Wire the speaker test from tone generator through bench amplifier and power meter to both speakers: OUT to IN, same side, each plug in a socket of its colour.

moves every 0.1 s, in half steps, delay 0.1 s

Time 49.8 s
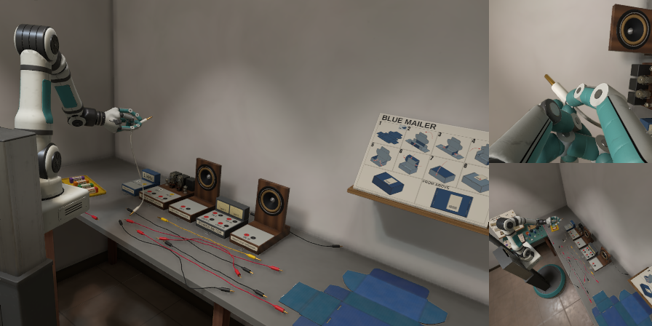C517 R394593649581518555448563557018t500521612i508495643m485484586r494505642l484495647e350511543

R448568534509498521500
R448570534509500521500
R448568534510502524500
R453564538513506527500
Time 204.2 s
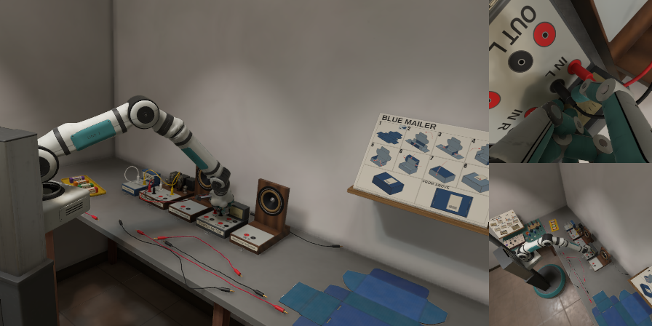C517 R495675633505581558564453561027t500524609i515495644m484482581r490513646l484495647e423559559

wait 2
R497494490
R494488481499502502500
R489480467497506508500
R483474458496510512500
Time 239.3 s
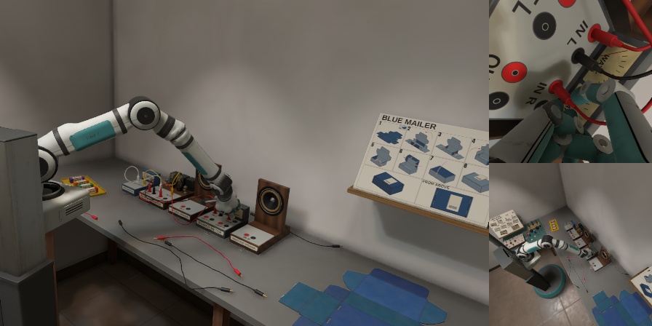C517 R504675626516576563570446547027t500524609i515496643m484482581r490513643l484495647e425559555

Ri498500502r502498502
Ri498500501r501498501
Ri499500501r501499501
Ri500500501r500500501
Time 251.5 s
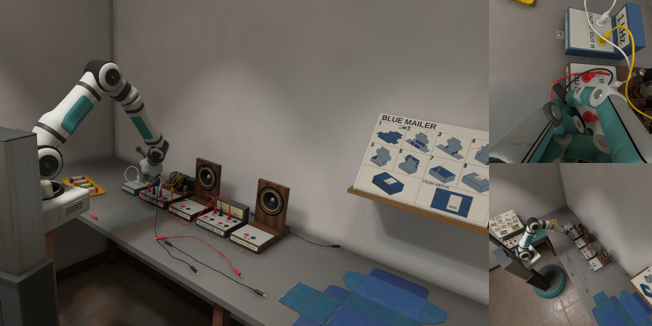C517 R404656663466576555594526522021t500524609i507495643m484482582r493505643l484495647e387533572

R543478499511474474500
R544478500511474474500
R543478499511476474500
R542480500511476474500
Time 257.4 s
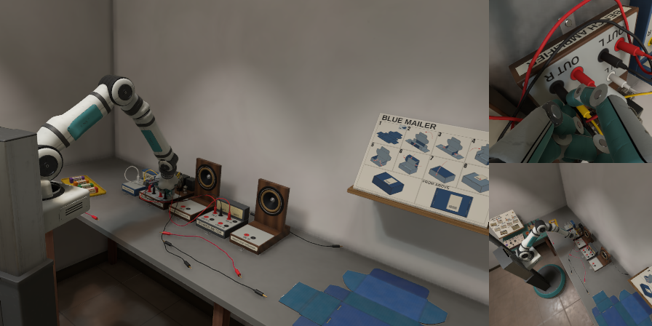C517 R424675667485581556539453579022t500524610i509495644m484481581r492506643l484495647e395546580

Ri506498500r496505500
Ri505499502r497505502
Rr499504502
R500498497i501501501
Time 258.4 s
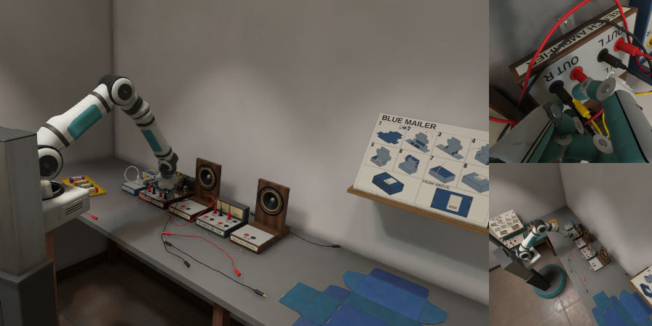C517 R424675666486581556539453579027t500524610i517494645m484481581r489513645l484495647e395544578

R498472447492500501500r501500501
R488462435486496500500
R477458425481492499500
R478460418477490498500
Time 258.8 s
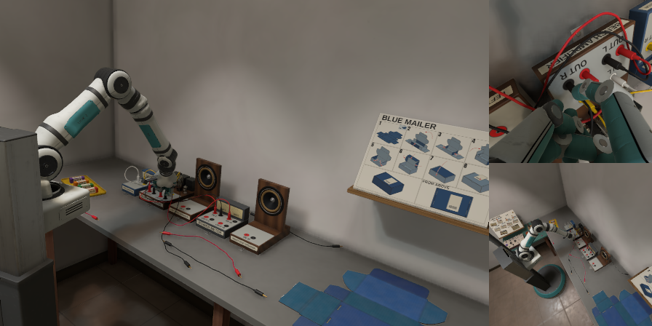C517 R423668654485585550538458583027t500524609i516495646m484482582r490513646l484495647e392535571

R483464414472490497500
R495470408469490495500
R507476404466492493500
R523484403465494490500
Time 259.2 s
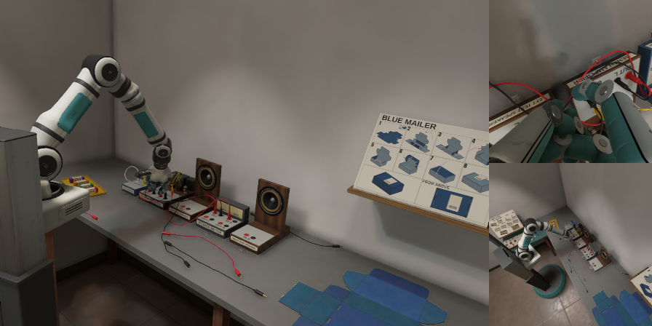C517 R420661635484594531531475592027t500524610i516495646m484481581r490513646l484495647e386526562

R536490405465494490500
R540494406464496489500
R544496408463498486500
R544498411464498484500
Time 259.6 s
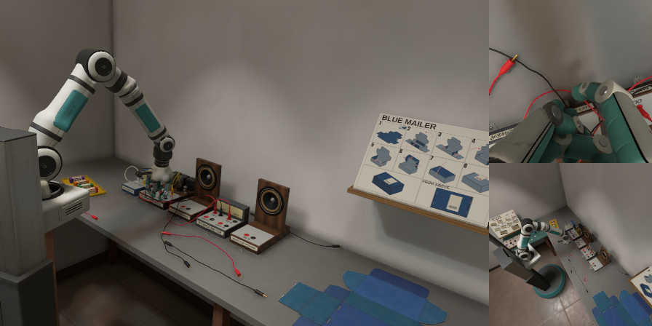C517 R427660617490599509527494596027t500524609i516495646m484482582r490513646l484495647e386524558

R543498413464498484500
R542498414463498483500
R541500416464496482500
R538502419464496482500
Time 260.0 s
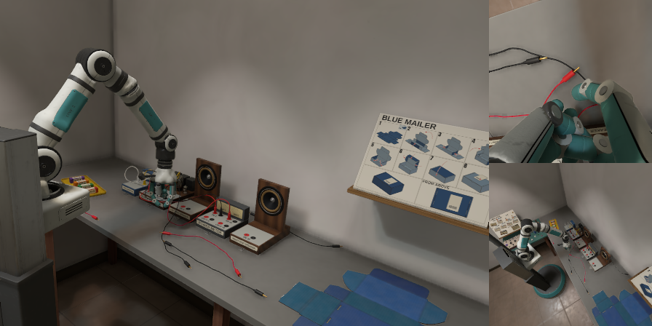C517 R437659595503598480526518595027t500524609i516495646m484482581r490513646l484495647e387524557

R537502421465496480500
R536506425467496481500
R536512430467494481500
R534522438467492481500
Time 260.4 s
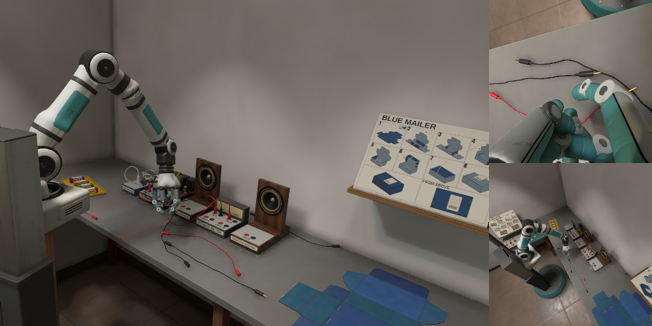C517 R446660578516589458527537589027t500524609i516495646m484482582r490513646l484495647e390526559

R533532447467490481500
R531544456466488483500
R528556464467486484500
R524566473470484483500
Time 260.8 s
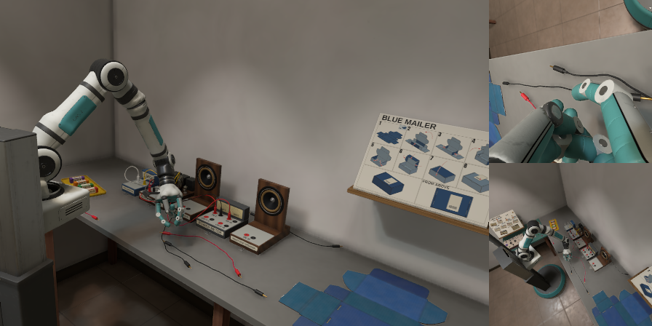C517 R453668566530573439526555579027t500524609i516495646m484482581r490513646l484495647e398537568

R522566479474484484500
R516554484479486488500
R510536490486490492500
R503518495
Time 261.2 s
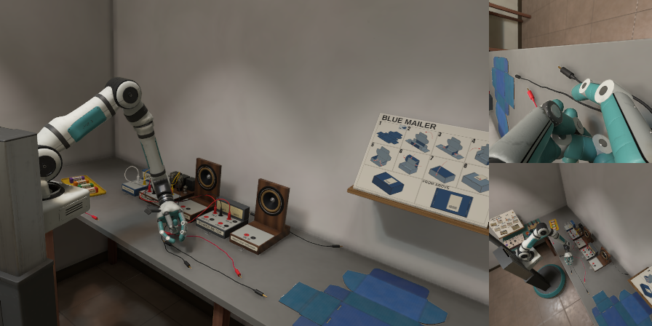C517 R458679562542560432524565572027t500524610i516495646m484481581r490513646l484495647e403548575

hold
hold
hold
R505504489
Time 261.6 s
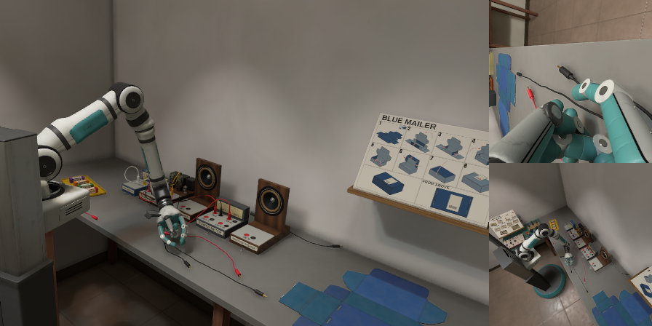C517 R458681562544557431524567570027t500524609i516495646m484482582r490513646l484495647e404551577

R513510478501500498500
R524516463
R530522455
R530526455
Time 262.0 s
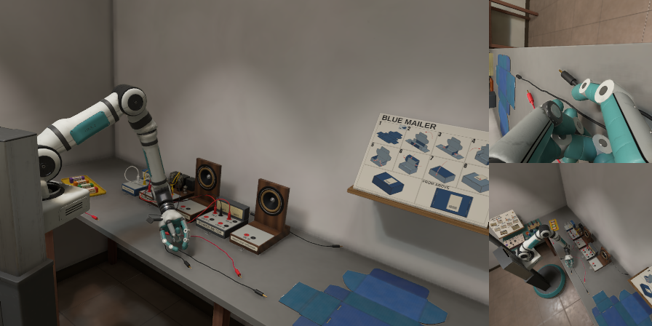C517 R463685555545557431524566571027t500524610i516495646m484481581r490513646l484495647e409554574

R524528463
R515528476
R507524487
R499518494
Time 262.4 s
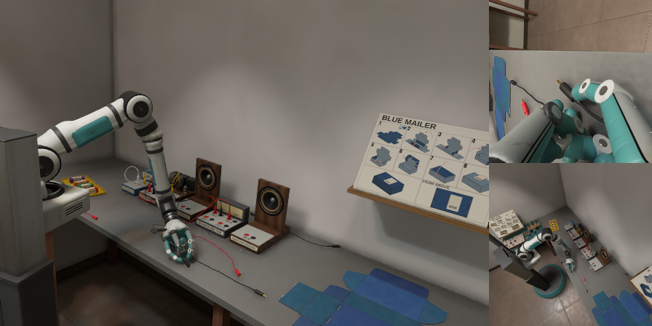C517 R467690550545557431524566571027t500524609i516495646m484482582r490513646l484495647e414557572

R500510497
R500506497500502500500i502503502r502503502
Ri504506503r505505503
R500504497i506509503r507507503
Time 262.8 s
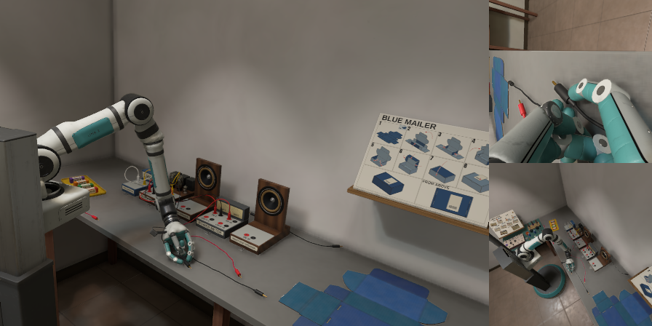C517 R467692550544557431525567570026t500524610i513492646m484481581r489510646l484495647e415560573

Ri509509503r506510503
Ri496510499r511499498
Ri489510492r513492492
hold
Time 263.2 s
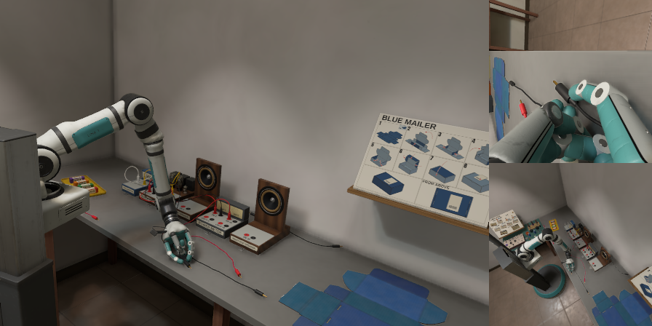C517 R467692550544556430525567570022t500524609i509495646m484482582r494507645l484495647e415560573

Ri496507496r507498496
Ri498508498r506501498
Ri499508498r506502499
Ri500508499
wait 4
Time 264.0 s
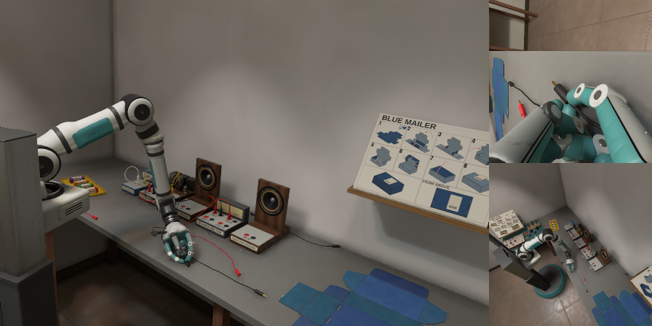C517 R467692549544556430525567570021t500524609i509495645m484482582r494506644l484495647e415560573

Ri489505494r507492494
Ri488506491r509490491
hold
Ri490507492r510492492
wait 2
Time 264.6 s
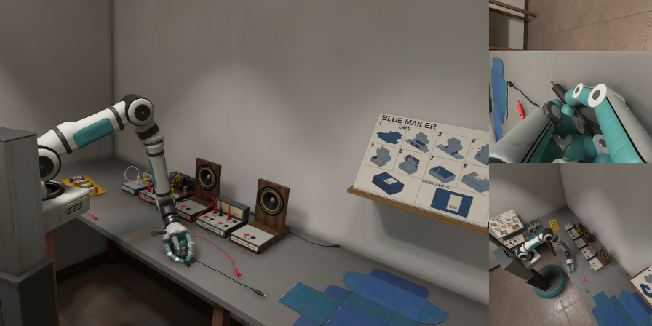C517 R467692550544557431525567570021t500524610i507494644m484481581r493505643l484494647e415560573

hold
hold
hold
R500490497
R500476497503500500500
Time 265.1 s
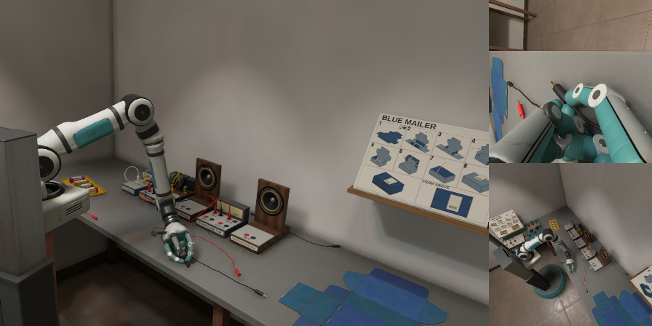C517 R467692549544557431525567570021t500524609i507494644m484482582r494505643l484494647e415559572

R502456501507502500500
R504438505510504503500
R506422512517506504500
R510416520525508506500
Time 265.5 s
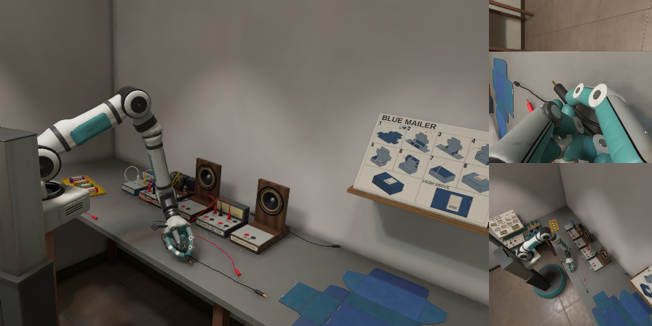C517 R467684550543560433525563573021t500524610i507495644m484482581r494505644l484494647e412551569

R517418527533510506500
R522424531536512508500
R528434540536514508500
R533446546536514508500
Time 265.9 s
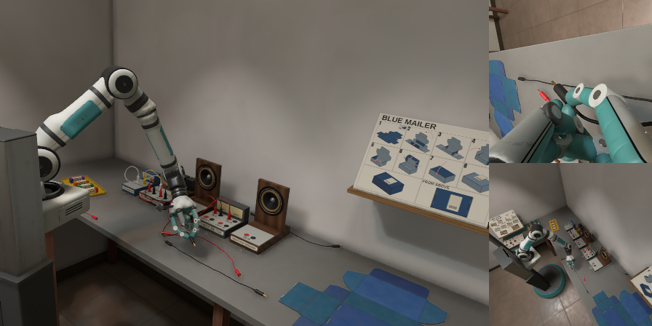C517 R471666557534578448529544585021t500524609i507495644m484482582r494505644l484494647e402532556

R538458554536512508500
R541466559536512508500
R545472564536512508500
R547476565536512508500
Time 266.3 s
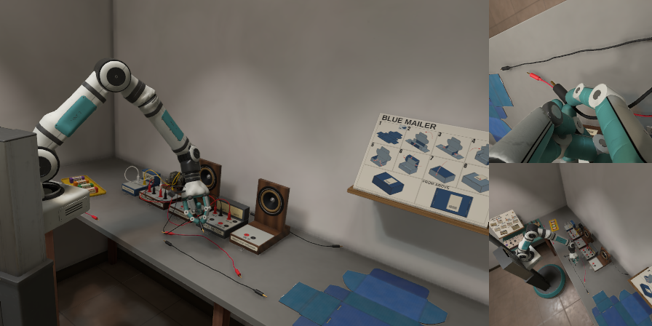C517 R478658568526590465535526590021t500524609i507495644m484482581r494505644l484494647e401530552

R548480567537512510500
R547482568539512508500
R547482568537512507500
R547482568536512508500
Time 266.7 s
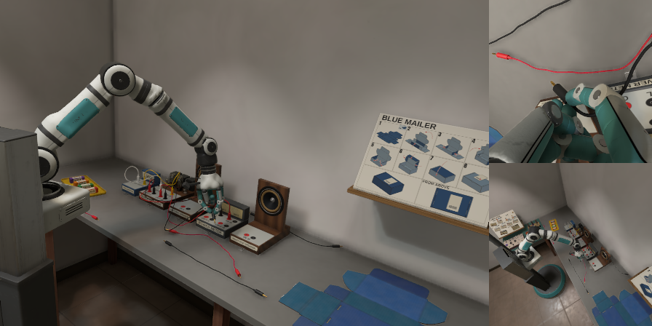C517 R490653586517598491543501590021t500524609i507495644m484482582r494505644l484494647e407534551

R547482568536512508500
R546484567537512507500
R544484569539512508500
R544488566539512508500
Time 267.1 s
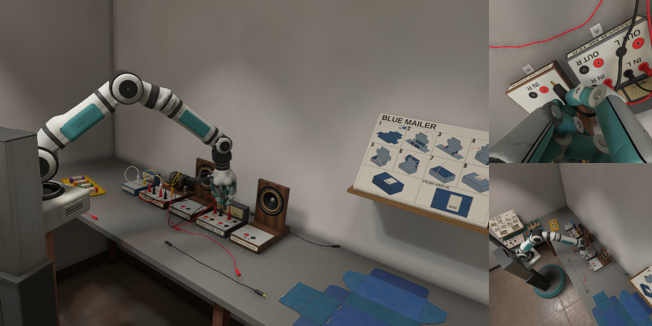C517 R501650602511598516552480583021t500524609i507495644m484482581r494505644l484494647e414541552

R539498560537512507500
R532512552536512508500
R521532540536512508500
R513552527534512507500
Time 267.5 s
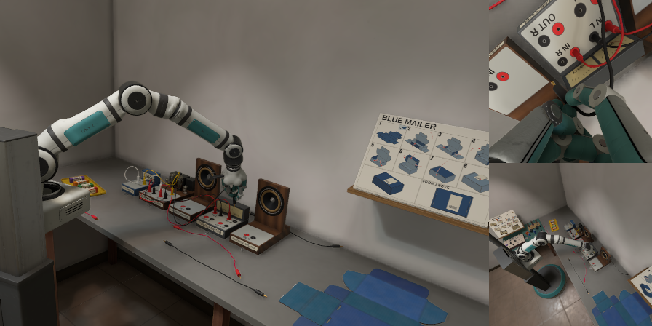C517 R509650614508592538559465573021t500524610i507495644m484481581r494505644l484494647e420548552

R502566514533512506500
R497568508530510507500
R493554503521508505500
R493536503515504503500
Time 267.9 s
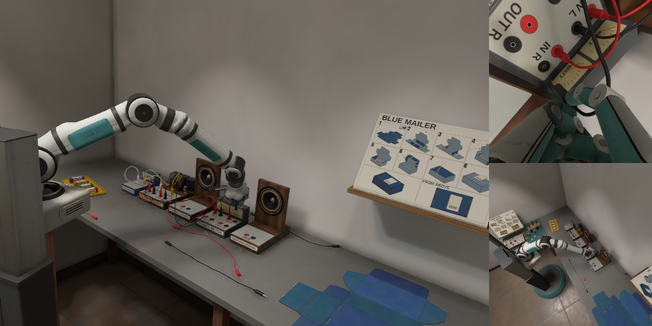C517 R511662619507581558567453558021t500524609i507495644m484482582r494505644l484494647e426557551

R494516501
R497506498
hold
hold
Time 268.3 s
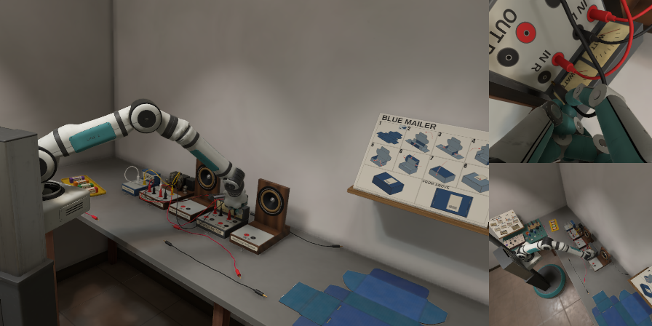C517 R510667620507577563568450553021t500524609i507495644m484482581r494505644l484494647e428560550

hold
hold
R496496499
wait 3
R496508499493502503500
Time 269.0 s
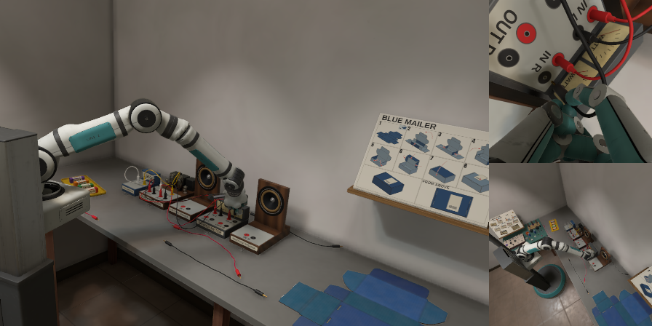C517 R510667620507577563568450553021t500524609i507495644m484482581r494505644l484494647e428560550

R497516498488502503500
R500514500490500503500
R503508502
R504506505
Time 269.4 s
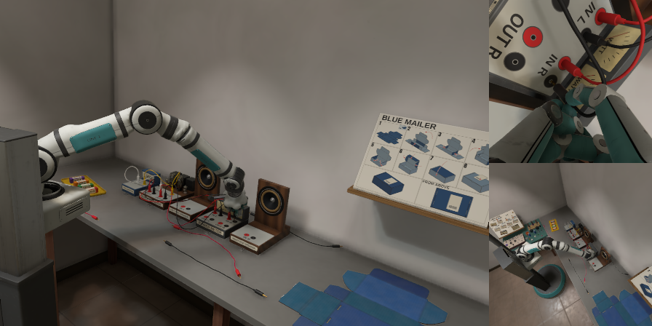C517 R510670620506581558570455556021t500524609i507495644m484482582r494505644l484494647e428563552

R502504504
R499502502
R497502498
hold
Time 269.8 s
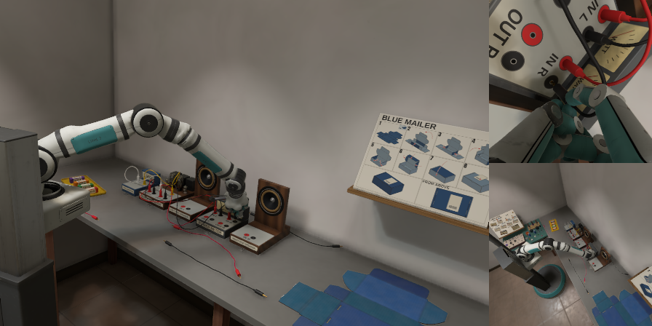C517 R511672621506581558570455556021t500524609i507495644m484482582r494505644l484494647e429564552

hold
hold
R498500499
R498504499
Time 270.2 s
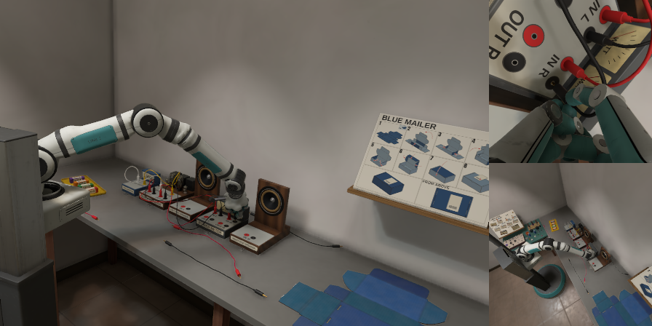C517 R511672621506581558570455556021t500524609i507495644m484482581r494505644l484494647e429564552

R498510499
R497514498
R495518497
R496516495
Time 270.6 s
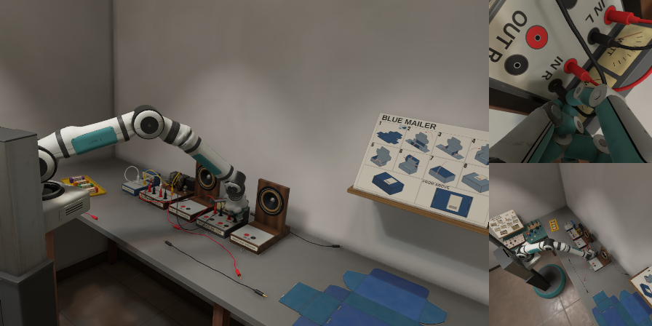C517 R511674620506581558570455556021t500524609i508495644m484482582r495506644l484495647e429565552

R496520495
R496522495
R495524494
R495528494i487504492
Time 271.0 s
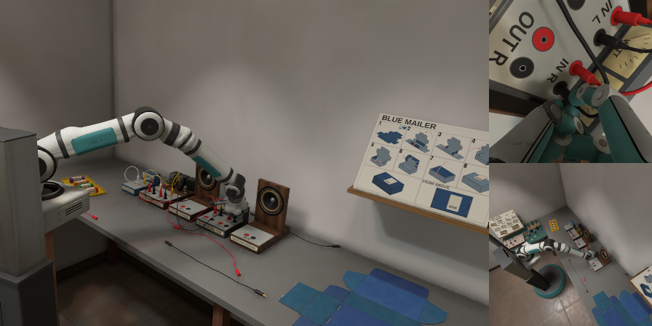C517 R511676620506581559569454556022t500524610i510498644m484481581r497508644l484495647e430567552

R493530495
R495530497
hold
R496530499
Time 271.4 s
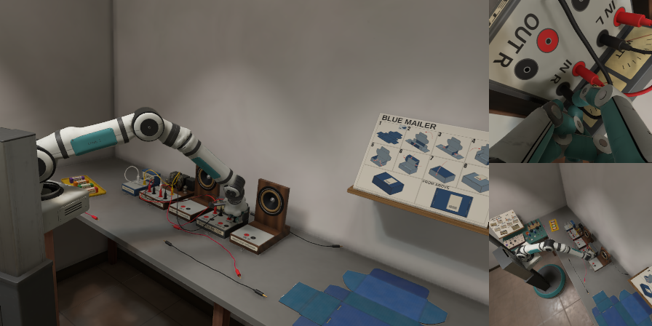C517 R511677619507580559569453555023t500524609i512500644m484482582r499511644l484495647e430567552

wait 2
R494526501
R496520502
R497512505
R497504508
R497500508
